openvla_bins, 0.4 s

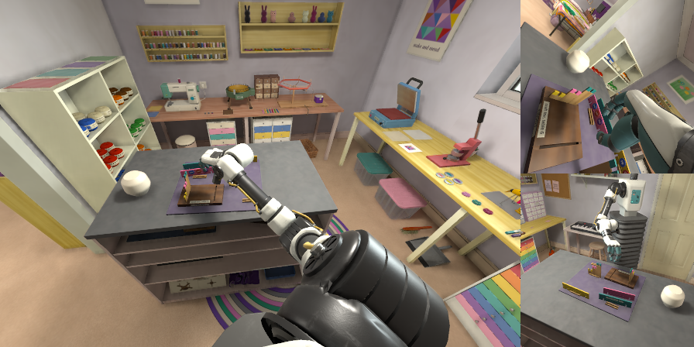R -204 -12 795, -22 45 87, -85 -52 6, 31, tips 15 24 124, 24 70 125, 6 70 125, -10 40 66, -21 39 60. Base. Head -49 41. Camera 655, 0 -75 -66

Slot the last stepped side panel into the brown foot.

162 117 137 90 136 170 83 128 128 128 128 128 128 128 128 128 128 128 128 128 128 128 128 128 128 128 128
